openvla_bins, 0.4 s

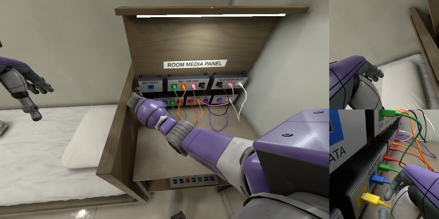R -45 -7 732, -5 26 96, 100 -4 7, 7, tips 18 31 107, 18 63 108, 7 43 72, -10 40 64. L -321 -23 287, 0 70 72, 45 64 -62, 96, tips 15 12 123, 21 -106 124, 4 -106 125, -13 -107 122. Base. Head -27 46. Camera 1376, 0 -70 -72

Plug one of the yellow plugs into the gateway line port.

128 128 128 128 128 128 2 128 131 128 129 123 128 128 128 129 128 128 129 128 128 128 128 128 128 255 128 128 128 128 128 128 128 128 128 128 128 128 128 128 128 128 128
